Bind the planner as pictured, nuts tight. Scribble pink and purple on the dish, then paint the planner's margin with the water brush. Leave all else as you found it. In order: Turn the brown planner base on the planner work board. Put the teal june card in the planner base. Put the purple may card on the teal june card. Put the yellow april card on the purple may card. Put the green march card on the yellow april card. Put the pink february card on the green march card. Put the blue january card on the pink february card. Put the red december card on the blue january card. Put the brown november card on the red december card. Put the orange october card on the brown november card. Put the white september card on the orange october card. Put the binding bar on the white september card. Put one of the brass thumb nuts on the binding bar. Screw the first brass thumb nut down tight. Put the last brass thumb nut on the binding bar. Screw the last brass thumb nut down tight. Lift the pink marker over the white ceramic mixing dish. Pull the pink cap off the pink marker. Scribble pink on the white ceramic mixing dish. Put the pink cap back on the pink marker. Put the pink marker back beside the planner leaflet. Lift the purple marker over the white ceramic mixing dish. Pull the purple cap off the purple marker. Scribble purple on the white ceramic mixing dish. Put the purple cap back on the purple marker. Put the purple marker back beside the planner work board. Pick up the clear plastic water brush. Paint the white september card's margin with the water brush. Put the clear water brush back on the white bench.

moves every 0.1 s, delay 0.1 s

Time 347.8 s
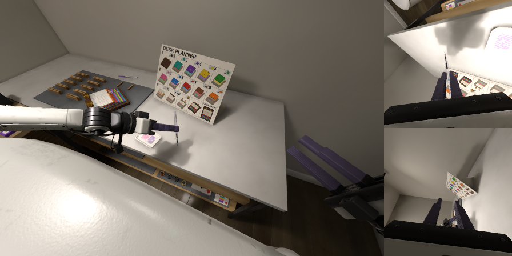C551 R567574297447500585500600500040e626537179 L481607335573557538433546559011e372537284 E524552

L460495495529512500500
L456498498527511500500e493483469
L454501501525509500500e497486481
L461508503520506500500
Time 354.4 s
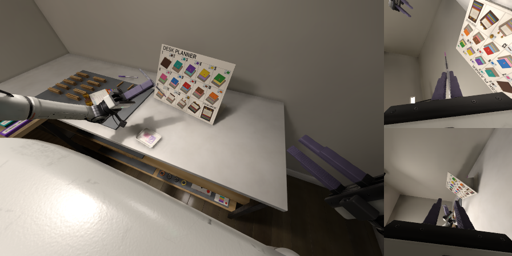C551 R567573297447500585500600500040e626537179 L460573368588462528504565576011e382544300 E524552

L499463518485508476500
L496456521483511472500
L492457520482512471500
L487459519482512470500
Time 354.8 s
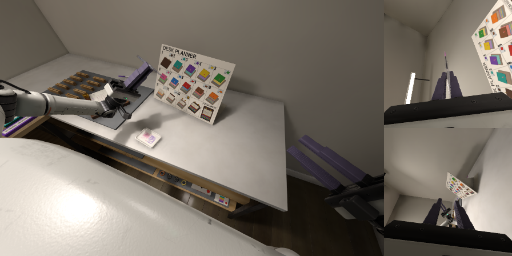C551 R567574297447500585500600500040e626537178 L459557375575440528537573558011e387546305 E524552

L482460518483513470500
L478463517484514470500
L475467516485514469500
L470471516486515469500e505499504
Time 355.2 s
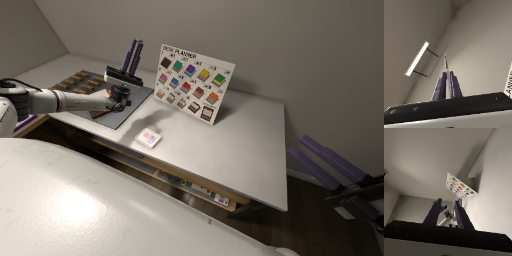C551 R567574297447500585500600500040e626537179 L449538384544417534581553524011e391549308 E524552

L467474517487515469500
L464478517489515468500
L462483517491515468500
L460488518493515468500
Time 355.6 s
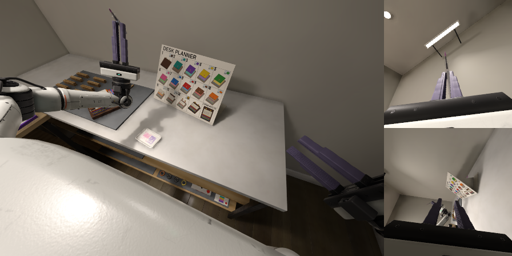C551 R567574297447500585500600500040e626537179 L433529391510410542599510496011e392549309 E524552

L458492518494516467500
L457497518496515467500
L457501517498514467500
L458506518499514466500e503499503
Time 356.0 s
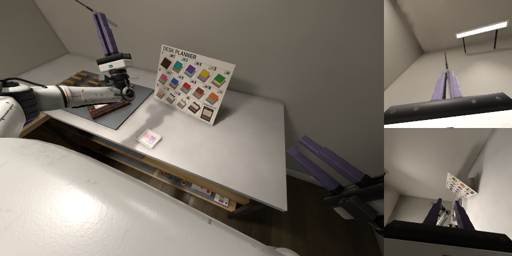C551 R567574297447500585500600500040e626537179 L414527399476416549588460474011e393550309 E524552

L458511518500514466500
L459515517503513466500
L460519517504513466500
L463523516505512466500
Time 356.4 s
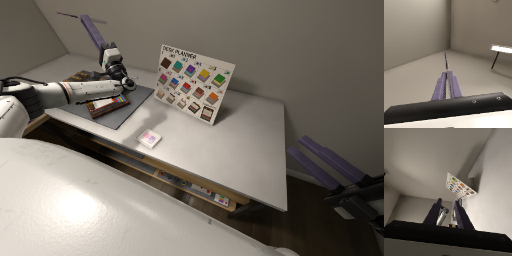C551 R567574297447500585500600500040e626537179 L398532406450432553555428459011e394550310 E524552

L464526514506511466500
L466530514507511466500
L468533513508510466500
L471535512509509465500
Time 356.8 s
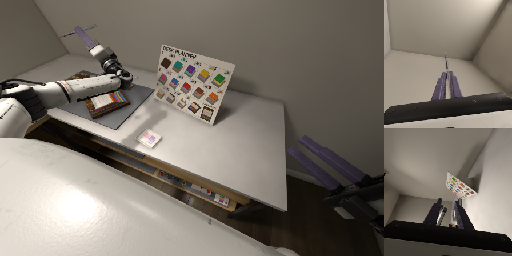C551 R567574297447500585500600500040e626537179 L382545412431457558505417444011e394552310 E524552

L475537510510509465500e494498496
L478540508510509465500
L480542507509508465500
L483544505509507465500
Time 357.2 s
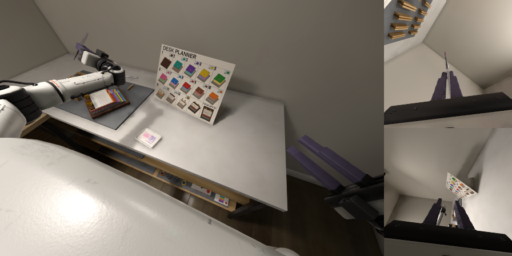C551 R567574297447500585500600500040e626537179 L370564417424492564451442435011e391552307 E524552

L487545503509507465500
L490546501507507465500
L493546498506507466500
L496542497505505473500
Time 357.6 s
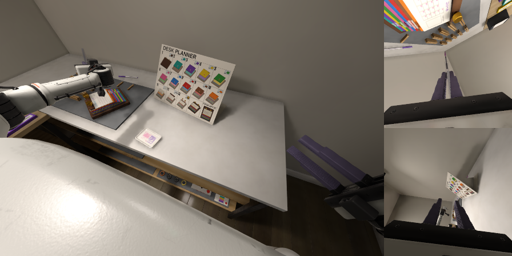C551 R567574297447500585500600500040e626537179 L365585417435522573424484437011e384550300 E524552

L498536498503503481500
L500522499501502490500
hold
hold
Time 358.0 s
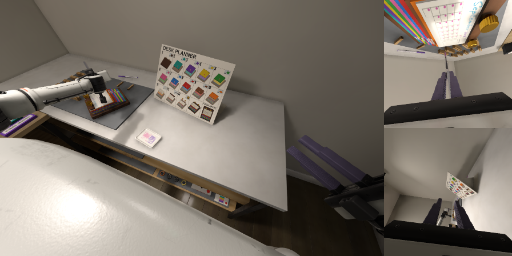C551 R567574297447500585500600500040e626537179 L365595416442531575421500439011e382550298 E524552

hold
hold
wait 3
L500509500
L500516500
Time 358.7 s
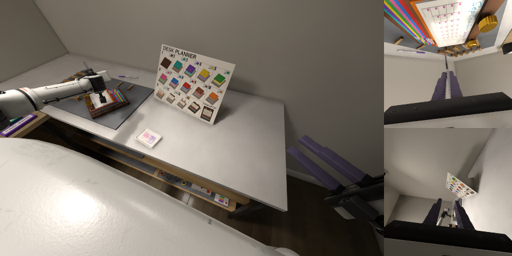C551 R567574297447500585500600500040e626537179 L365595416442531575421500439011e382551298 E524552

R500500500 L501515500
L501510500
hold
hold
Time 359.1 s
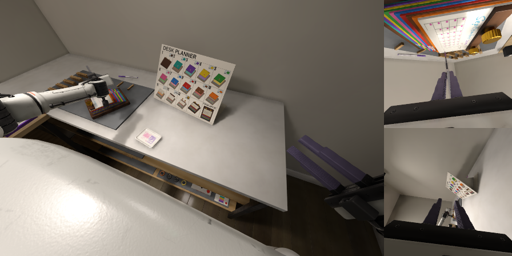C551 R567574297447500585500600500040e626537179 L365600416442530575421500439011e383553299 E524552

hold
L496502497
L493502494
L490502492
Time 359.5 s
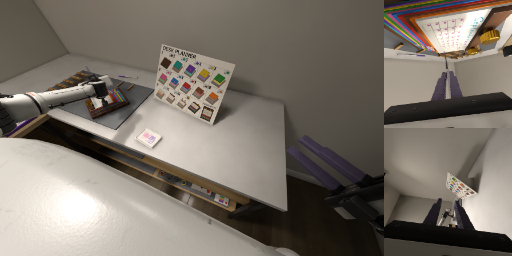C551 R567574297447500585500600500040e626537179 L363600415442530576421500439011e382552298 E524552

L489502492
L490502493
L491502493
L491502494
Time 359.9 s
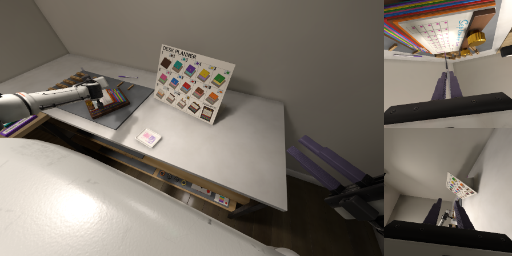C551 R567574297447500585500600500040e626537179 L359600412442531575421500439011e380549295 E524552

L492502494
L495501496
hold
L501501498
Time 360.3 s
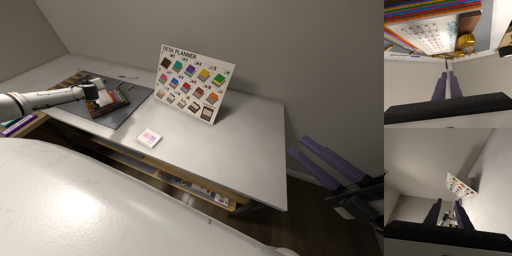C551 R567574297447500585500600500040e626537179 L357600410442531575421500439011e378548294 E524552

L503502497
L505502500
L507502503499500499500
L509502506
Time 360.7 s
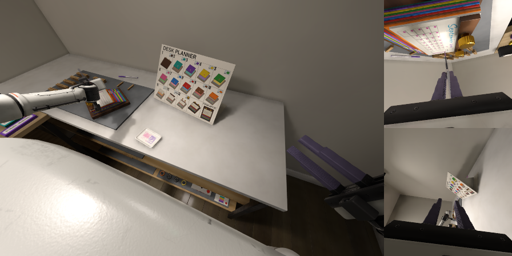C551 R567574297447500585500600500040e626537179 L358600410441530575421500439011e378548294 E524552

L509502507e505502506
L509502507
L509502507
L509502507
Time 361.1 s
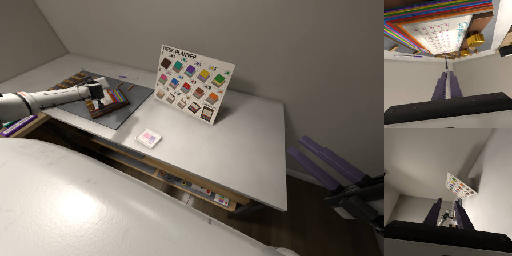C551 R567574297447500585500600500040e626537179 L361601412441531575421499438011e380549296 E524552

L509502507
L509502507
L509502506
L506501504
